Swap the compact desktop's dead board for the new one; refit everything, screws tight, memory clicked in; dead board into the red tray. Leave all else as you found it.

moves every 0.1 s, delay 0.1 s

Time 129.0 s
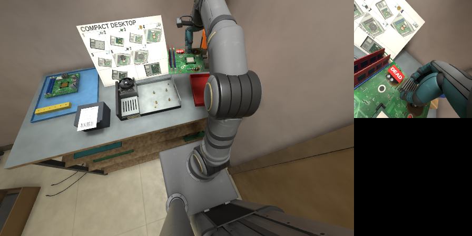C560 R517576390498600491485509598022t515520605i517554605m504554605e529543292

R543539506499503500500
R541542505499503500500
R540544505499504499500
R539544505499504499500t501530488
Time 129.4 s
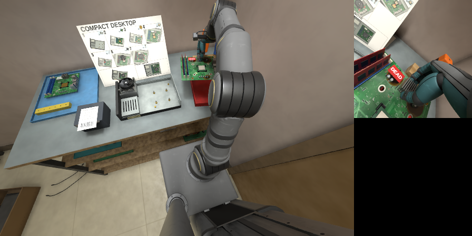C560 R532588392498600491489509599022t515520605i517554605m504554605e530543293

R538544505499504500500
R538543505499503500500
R538542505499503500500
R533536504499503500500
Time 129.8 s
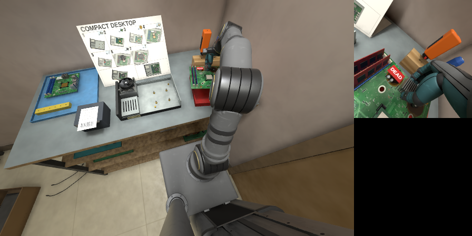C560 R544603394497599490493510599022t514520604i517554605m504554605e532545297

R526528503
R515517501
R507508501
hold
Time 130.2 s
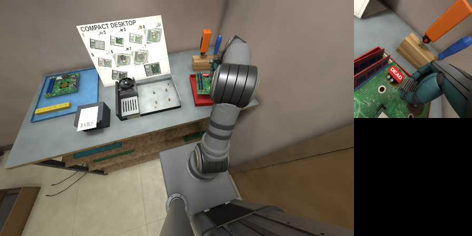C560 R554614395497599490496510599022t514520604i517554605m504554605e533547302

hold
Rt501530488
hold
R500502499500498501500
